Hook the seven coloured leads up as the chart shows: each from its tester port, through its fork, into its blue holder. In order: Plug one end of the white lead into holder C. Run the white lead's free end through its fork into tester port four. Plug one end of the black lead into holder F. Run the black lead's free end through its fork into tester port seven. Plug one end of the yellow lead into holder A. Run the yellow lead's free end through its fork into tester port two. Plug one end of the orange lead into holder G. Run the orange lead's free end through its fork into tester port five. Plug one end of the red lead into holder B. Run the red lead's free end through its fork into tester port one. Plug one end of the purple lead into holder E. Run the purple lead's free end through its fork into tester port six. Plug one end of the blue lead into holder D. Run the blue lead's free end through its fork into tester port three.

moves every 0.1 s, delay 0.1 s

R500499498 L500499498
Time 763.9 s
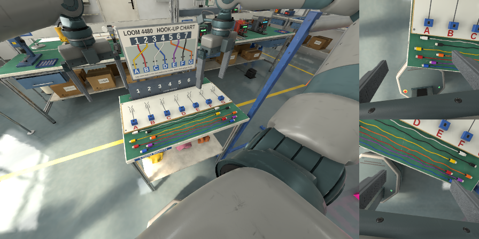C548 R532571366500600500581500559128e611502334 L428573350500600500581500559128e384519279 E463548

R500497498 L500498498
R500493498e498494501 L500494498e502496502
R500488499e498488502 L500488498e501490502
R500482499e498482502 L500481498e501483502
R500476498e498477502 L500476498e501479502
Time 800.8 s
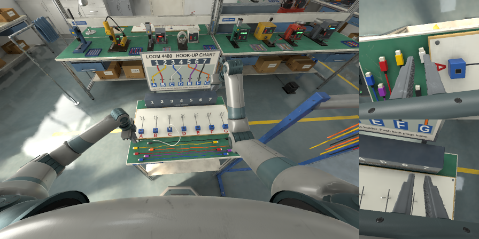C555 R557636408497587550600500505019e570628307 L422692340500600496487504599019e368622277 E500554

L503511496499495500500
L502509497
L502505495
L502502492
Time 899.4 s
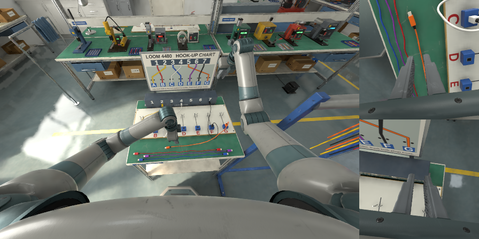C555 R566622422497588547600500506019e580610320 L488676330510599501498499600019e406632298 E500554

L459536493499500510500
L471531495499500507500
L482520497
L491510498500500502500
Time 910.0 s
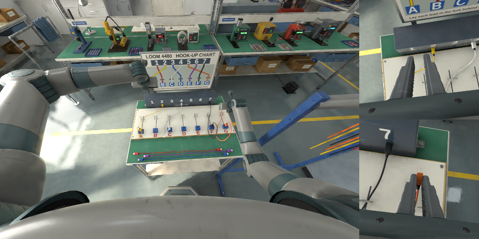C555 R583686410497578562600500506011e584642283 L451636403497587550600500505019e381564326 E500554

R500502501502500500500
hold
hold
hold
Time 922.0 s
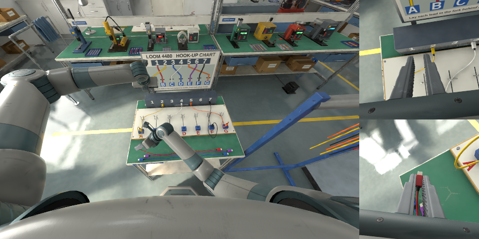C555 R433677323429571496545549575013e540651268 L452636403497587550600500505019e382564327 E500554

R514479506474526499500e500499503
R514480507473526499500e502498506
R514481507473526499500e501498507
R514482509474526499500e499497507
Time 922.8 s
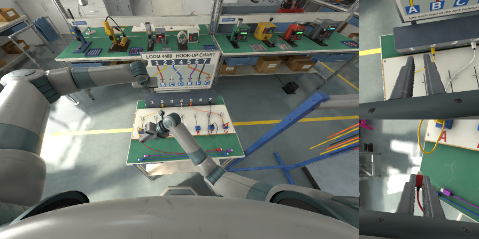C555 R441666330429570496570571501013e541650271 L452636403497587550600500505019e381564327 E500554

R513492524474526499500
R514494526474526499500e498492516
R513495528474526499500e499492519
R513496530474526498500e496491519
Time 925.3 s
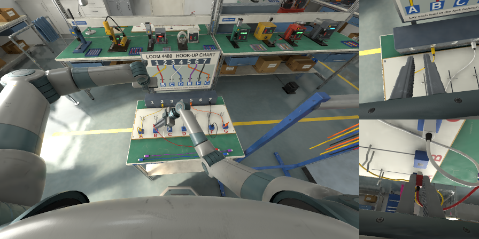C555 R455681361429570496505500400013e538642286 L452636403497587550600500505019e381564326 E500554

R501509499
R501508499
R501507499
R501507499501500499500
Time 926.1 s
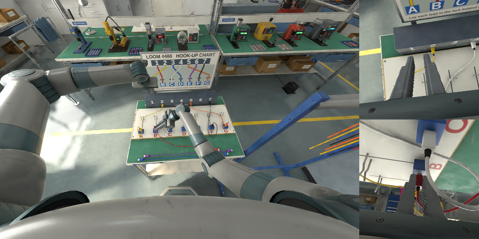C554 R455686362429570496506500400013e537642287 L452636403497587550600500505019e381564327 E500554

R502510498500500497500
hold
hold
hold
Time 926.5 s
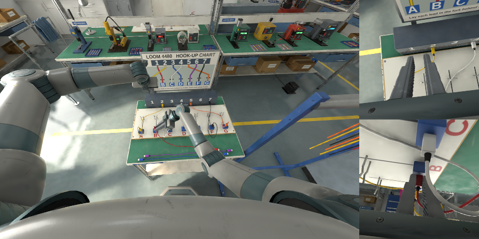C554 R455687362429570496506500400013e537642287 L452636403497587550600500505019e381564327 E500554

R502502499500500499500 L501499500
R501498499
R501497499
hold
hold
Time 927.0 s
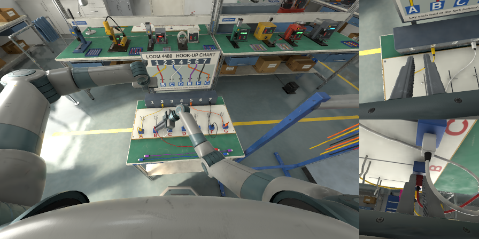C555 R455687361429571496506500400013e538642286 L452636403497587550600500505019e382564326 E500554

hold
R502497499500500501510
R502497499500500501506
hold
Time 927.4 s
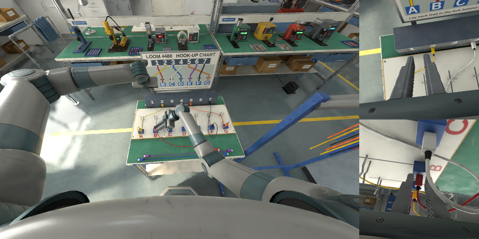C555 R455686362429571496506500400018e538642286 L452636403497587550600500505019e381564326 E500554

hold
R504495499
R509486500
R519476498500500499500
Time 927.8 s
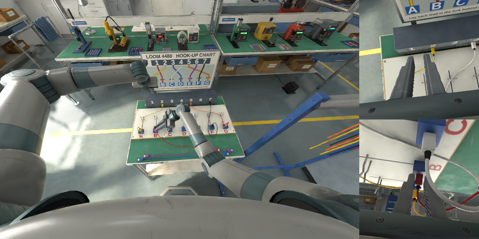C555 R456685362429571496506500400019e538642286 L452636403497587550600500505019e382564326 E500554

R529467494500501498500
R538465485500501495500
R544467474500502491500
R550472466499502488500
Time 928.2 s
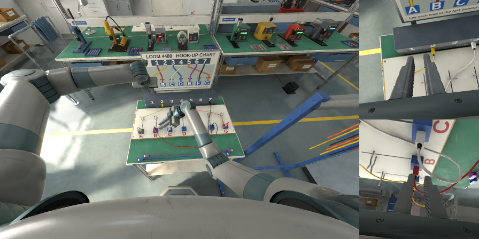C555 R466675359432573497504500400019e543644284 L452636403497587550600500505019e381564326 E500554

R554478462499502487500e532510486
R559484465499503486500e544506492
R562491468499503485500e561500500
R566497473499503485500e576492508
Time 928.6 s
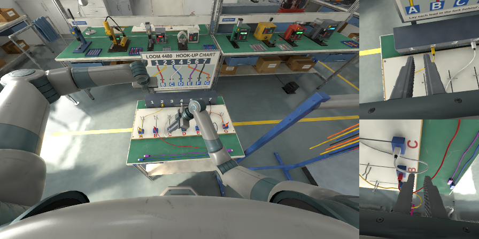C555 R487668346446584500499499400019e559648278 L452636403498587550600500505019e381564327 E500554

R568503476498502485500e577488507
R570506478498502486500e573484504
R570508478498502486500e567483500
R570508479499503486500e559484494
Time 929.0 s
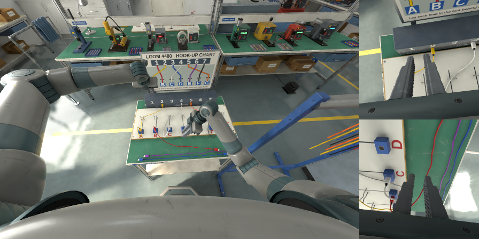C555 R510669338462592500496499400019e585644279 L452636403497587550600500505019e381564326 E500554

R569508479499503485500e558481493
R569508480499503485500e557478492
R569508480499503485500e553478490
R569511481499503486500
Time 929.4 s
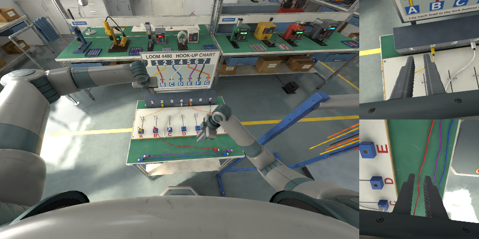C555 R530672332476597501492499400019e600639276 L452636403497587550600500505019e381564326 E500554

R567515482499503486500
R561523486499503487500
R551532491499502488500
R539535497499502491500
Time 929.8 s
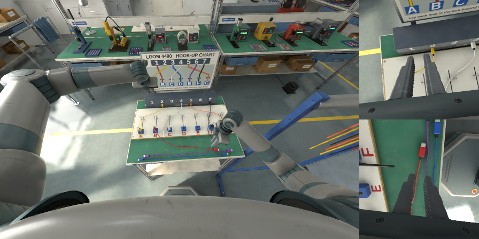C555 R552678326492600500488499401019e615633269 L452636403497587550600500505019e381564327 E500554

R527531499500501493500
R516520500500501496500
R508510499
hold
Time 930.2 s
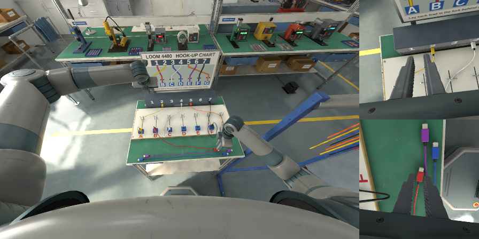C555 R562688326499600499487499401019e618633264 L452636403497587550600500505019e381564326 E500554

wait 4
R499499500
R498499500
hold
hold
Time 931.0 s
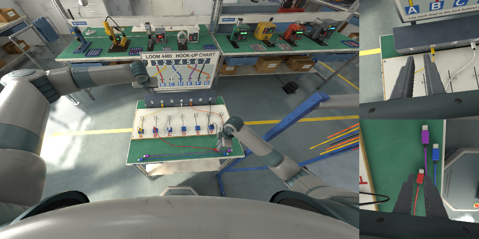C555 R562689326500600500487499401019e619633264 L452636403497587550600500505019e381564327 E500554

hold
R501505497501501499500
R502512495501502499500
R501517495e500502495
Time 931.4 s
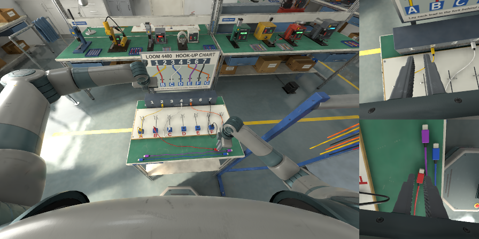C555 R562690326500600500486500401019e618633263 L452636403497587550600500505019e381564326 E500554

R501518496
R500517498
R500514499
R500509499
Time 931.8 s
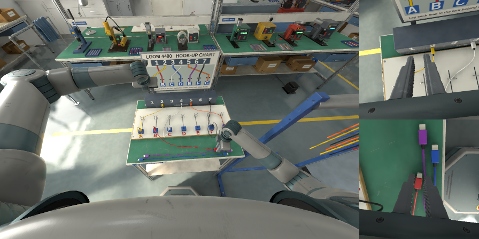C555 R562696325500600500485500401019e618634261 L452636403497587550600500505019e381564327 E500554

hold
hold
hold
R499499499500500500481 L500499499500500500513
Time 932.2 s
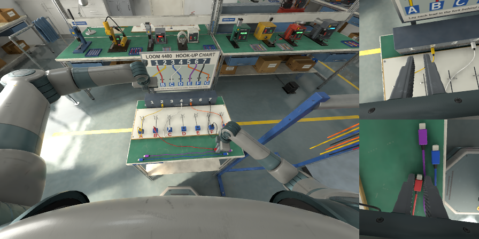C555 R562698325500600500485500401019e618634261 L452636403497587550600500505019e381564327 E500554

hold
hold
hold
R500497499 L500499498
R499488499 L500500493500500499500
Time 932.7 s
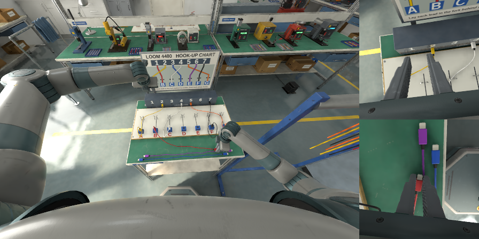C555 R562698325500600500485500401013e618634261 L452636403497587550600500505032e381564327 E500554

R496476499501499501500 L500501487500500498500
R485464499504494504500 L500502480500500496500
R472456498507486507500 L500503474501500494500e483503488
R459452496511479510500 L500504467501500492500
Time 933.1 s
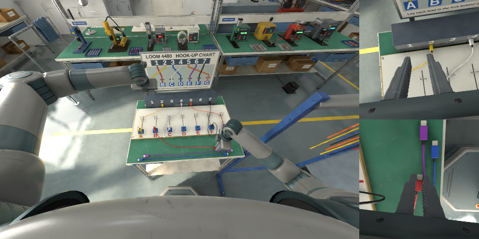C555 R558687325496600504492504400013e619633262 L452637397501587550600496506032e377565324 E500554

R450451495514473513500 L501504462501500491500
R444454497516471515500e504494506 L501505458500500491500
R441457500517470516500e501496508 L502506457500500491500
R438464504516469516500e496499511 L502506457500500491500
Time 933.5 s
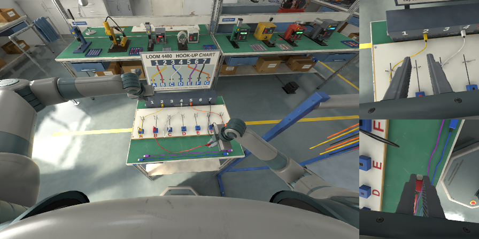C554 R540671325478596518522523405013e620631264 L452639384510586551599485506032e368568317 E500554

R434471508516469516500e490503513 L502507457500500490500
R431478514517469516500e485505516 L502506457501500490500
R429484518517469517500 L502506456501500490500
R428489521517470517500 L502506457501501490500
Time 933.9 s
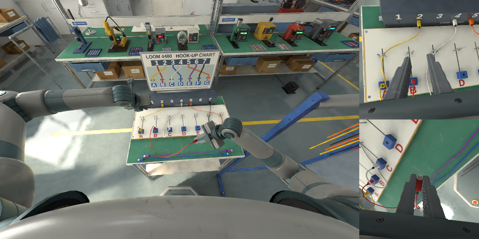C555 R520664328456587523546543422013e617632268 L453641371518584551597476506032e362571310 E500554

R427492523516470516500 L502506457500501490500
R428494524516471516500 L502506457500500491500
R428495524516471516500 L502506457500500491500e481509471
R429495524516472516500 L502506457500500491500e482508471
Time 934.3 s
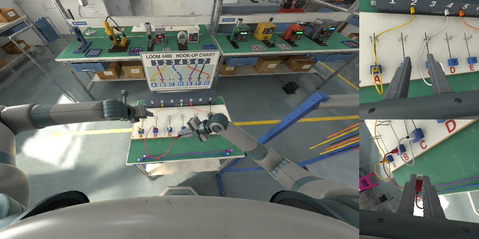C555 R492661337431571517559568456013e605635279 L453644355529581552593463505032e353577298 E500554

R430495524516472515500 L502506457501500490500e482508468
R433495523516473514500 L503506458501500490500
R438495521514475513500 L504508462501500491500
R451496517511480511500 L507512473500501494500
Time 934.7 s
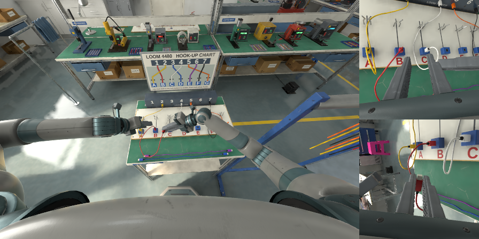C555 R468659346417556503556583490013e591634292 L454646341538576553588453505032e347580287 E500554

R465496513508486508500 L510515485500501496500
R481498507505493505500 L510515494
L509511498
R499499500501499501500 L506506499
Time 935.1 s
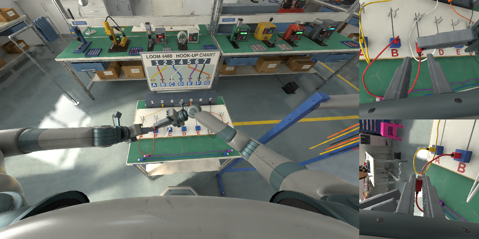C555 R459659349413550496550587502013e583633297 L456651338541575552586450505032e348584285 E500554

hold
hold
hold
R501500499
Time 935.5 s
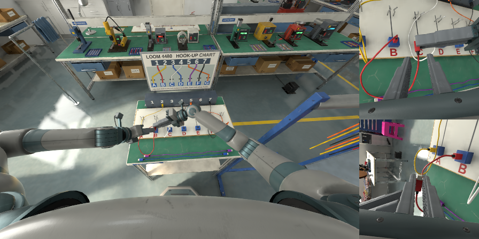C555 R459659349413550496550587503013e582633297 L457652338541575552586450504032e348585285 E500554

hold
R502500498
R503500498
hold
hold
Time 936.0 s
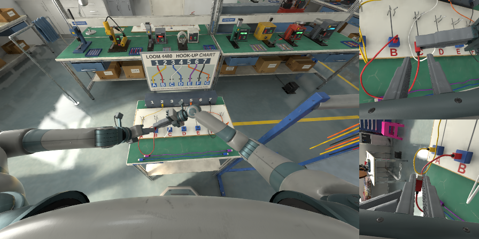C555 R459659349413550496550587503013e583634297 L457652338541575552586450505032e348585285 E500554

hold
L504505503
L507512507501501501500
L510517511
L510518512501501501500
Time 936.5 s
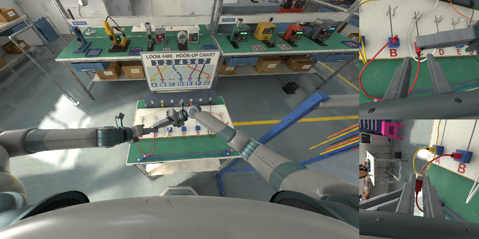C554 R460659349413550496550587503013e583634297 L458655339541575552587450504032e350588287 E500554

L509516511e511509512
L508513508
L506507505
L503503502
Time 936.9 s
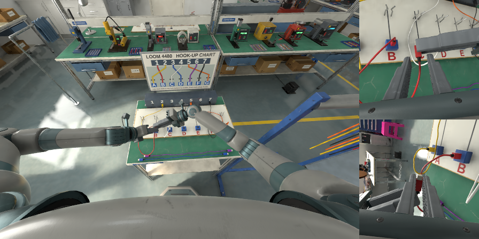C555 R459659349413550496550587503013e583633297 L461660343541575552587451503032e353590290 E500554

hold
R501499499
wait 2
L501499499500500500468
hold
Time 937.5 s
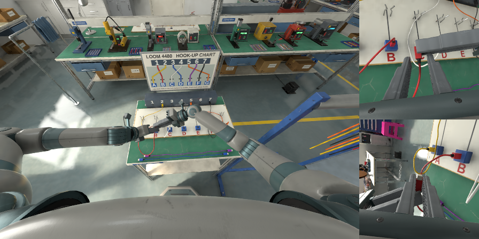C555 R460659349413550496550587503013e583633297 L461661344541575552587451503032e354591290 E500554

hold
hold
L501499499
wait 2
R501499499500500500510
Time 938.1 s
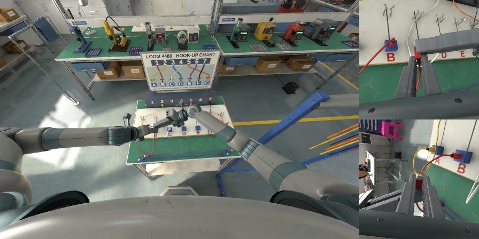C555 R459659349413550496550587503013e583633297 L461661344541575552587451503011e354591290 E500554

R501499499500500500506
hold
hold
R506496499
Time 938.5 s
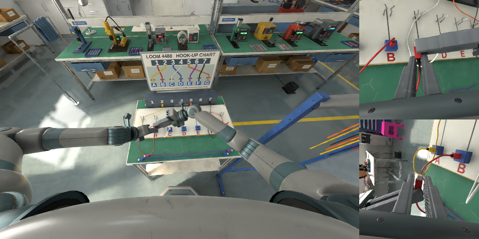C555 R459659349413550496550587503019e583633297 L461661344541575552587451503011e354591290 E500554

R515491501
R526486504501501499500
R534485507503502498500
R534486508504502497500
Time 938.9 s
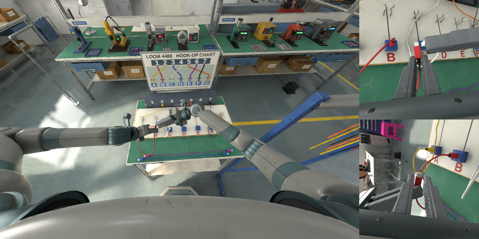C555 R467656350414551497551586503019e589632297 L461661344541575552587451503011e354591290 E500554

R528489506504501497500
R519492504503501498500
hold
hold
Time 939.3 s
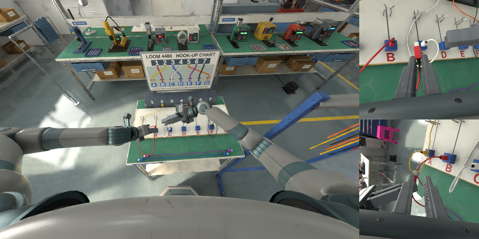C555 R474653353415553501553584506019e594629296 L461661344541575552587451503011e353591290 E500554

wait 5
R500498499
hold
hold
hold
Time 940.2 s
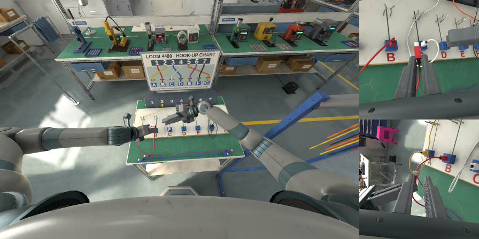C555 R474653353415553501553584506019e595629297 L461661344541575552587451503011e353591290 E500554

hold
Re490508495
Re480518487
Re470526480
Re465527478
Re462526478
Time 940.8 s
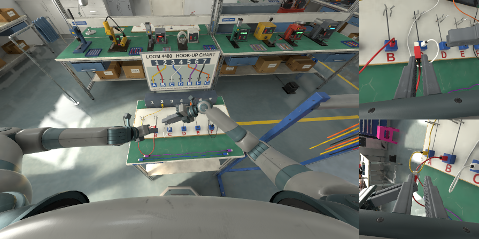C555 R474652353415553500553584506019e586637291 L461661344541575552587451503011e353591290 E500554

Re460523479
Re458521480
Re456518481
Re453516482
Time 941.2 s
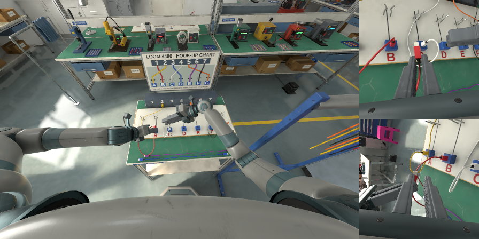C555 R474653353415553501553585506019e573644283 L461661344541575552587451503011e354591290 E500554

Re452513484
R501500499500500499500e463508489
Re479503495
R501499499
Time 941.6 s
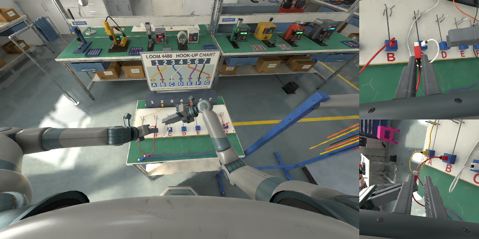C554 R474653353415553500553584506019e560648279 L461661344541575552587451503011e354591290 E500554

hold
hold
hold
R507499502503501498500 L500499502500500502500
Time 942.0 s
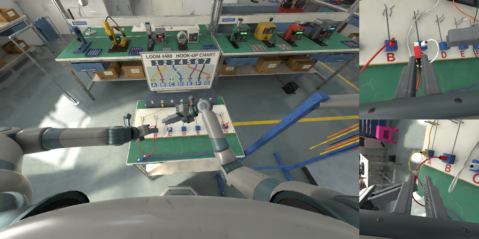C555 R474653353416554501554584506019e559648278 L461661344541575552587451503011e354591290 E500554

R516500506506503495500 L499499506500500504500
R530500513510505491500 L497500513500500507500
R541500518514507488500 L495501521499500511500
R554500525519509484500 L491502537499499519500
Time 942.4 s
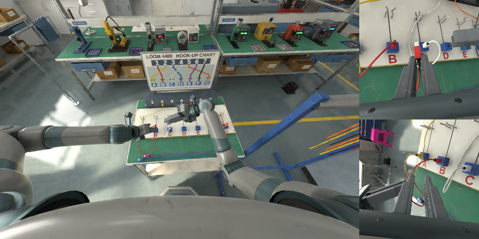C554 R479653355419558506558581509019e563648278 L461661346538576552589454503011e355590292 E500554

R563501529522510481500 L487502551498499526500e538484555
R569501532524512479500 L485504561498498529500e547481561
R571501533525512478500 L485507565497498528500
R571500533526512477500 L488513562498499522500
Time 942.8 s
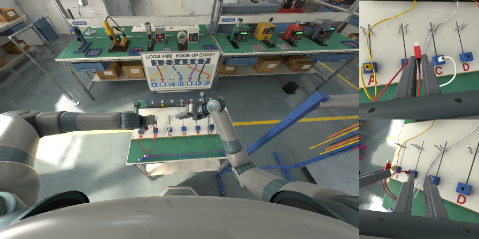C555 R502654365438571534578560519019e578647275 L456663364513585551598482505011e370584312 E500554

R571499534525512477500e529499485 L490518557499499516500
R568496535521511478500 L493524552
R565491538516510479500 L495527548
R559484542509509481500 L496531540502500501500e522513509
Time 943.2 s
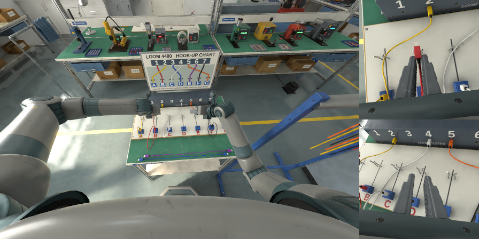C555 R526654377464571560593531520019e588646272 L453670385497587549600500506011e381585321 E500554

R553479545502508483500 L497532532504500500500
R547474547495507485500 L498531523506500500500
R541470546490506487500 L499528516508500500500
R536469544488505489500 L499524513509500500500
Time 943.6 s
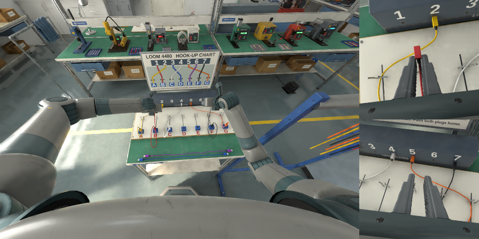C555 R544647393484576563599511512019e591636289 L452681396496585553600501506011e387591321 E500554

R532470540487505490500 L499521512509501500500
R525475531489504492500 L500518512509501500500
R518481522492503494500 L498514511508500501500
R510489511 L492506511e504505500
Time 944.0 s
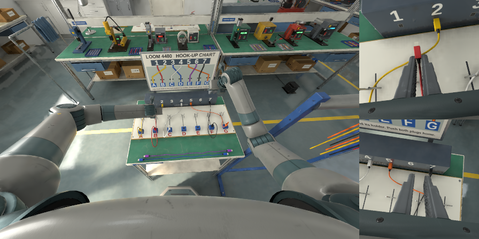C555 R554638405495584553600502507019e590625303 L452688400496580560600500506011e389597319 E500554

R505494504 L484497513501500500500
R502497500 L481496515495500499500
R501498499500500500500 L480499515490500499500
L485504514488500499500
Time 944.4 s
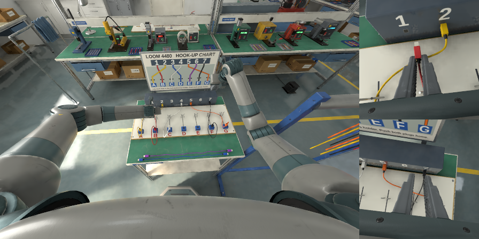C555 R556636408498587550600500505019e590620308 L448689405496578562600500506011e388596320 E500554

L490506512488500499500
R500499499 L495505506
L498501502496500500500
hold
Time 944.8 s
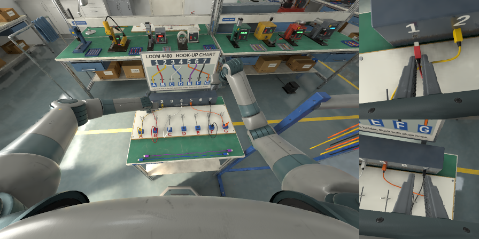C555 R557636408498587550600500505019e590620308 L444691409497586551600500506011e391592323 E500554

hold
hold
hold
hold
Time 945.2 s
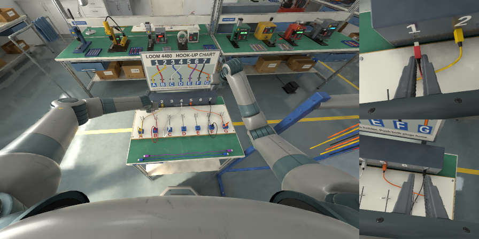C555 R556635408498587550600500505019e590620308 L443691409497586550600500506011e391592324 E500554

L500497501
L500495502499500499500
L500495505
L500496506
